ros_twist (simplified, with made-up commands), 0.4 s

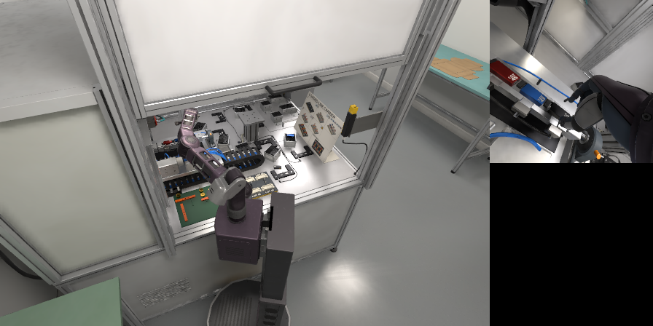R 446 -660 285, 1 2 -100, 49 -87 -1, 19, tips 13 17 104, 13 61 105, 5 36 62, -8 34 55, -18 33 49. Base. Camera -60 556 1252, 10 -72 -69, -99 -14 0

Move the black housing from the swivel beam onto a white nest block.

twist: {linear: {x: 0.001, y: -0.002, z: 0.000}, angular: {x: 0.00, y: 0.00, z: 0.01}}
gripper: {position: 0.019}
thumb: {thumb_x: 0.000, thumb_y: 0.000, thumb_z: 0.000}
index: {index_x: 0.000, index_y: 0.000, index_z: 0.000}
middle: {middle_x: 0.000, middle_y: 0.000, middle_z: 0.000}
ring: {ring_x: 0.000, ring_y: 0.000, ring_z: 0.000}
little: {little_x: 0.000, little_y: 0.000, little_z: 0.000}
cmd_vel: {linear: {x: 0.000, y: 0.000}, angular: {z: 0.000}}
